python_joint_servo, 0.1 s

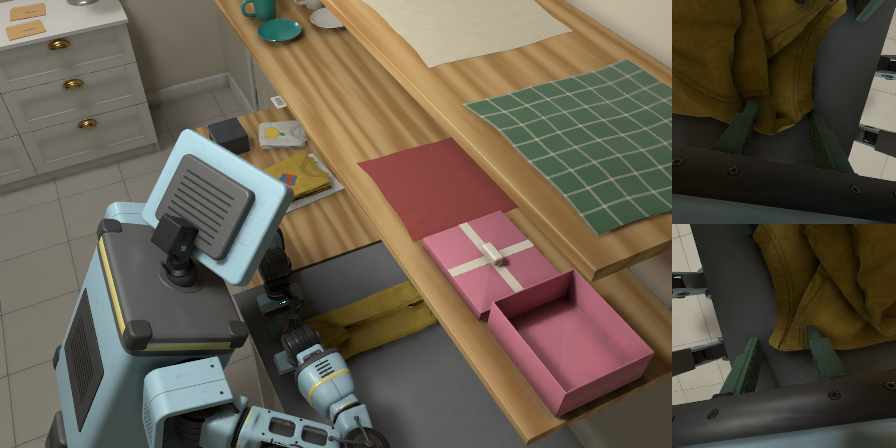R joints 105 40 -93 136 71 -71 6, 331 -68 20, 1 32 -95, 100 1 1, 48. L joints 94 35 -79 131 70 -82 2, 351 53 21, 0 -30 -95, -100 0 1, 54. Torso joints 368. Base. Camera 83 -955 1449, 27 65 -71, 91 -40 -2
right.servo_j([1.833, 0.699, -1.620, 2.377, 1.235, -1.241, 0.111])
right.gripper.move(0.048)
left.servo_j([1.634, 0.617, -1.383, 2.282, 1.226, -1.437, 0.034])
left.gripper.move(0.054)
torso.move(0.368)
base.move(0.000, 0.000, 0.000)

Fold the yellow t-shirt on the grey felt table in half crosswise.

right.servo_j([1.822, 0.700, -1.627, 2.371, 1.220, -1.236, 0.107])
left.servo_j([1.620, 0.621, -1.390, 2.277, 1.210, -1.424, 0.025])
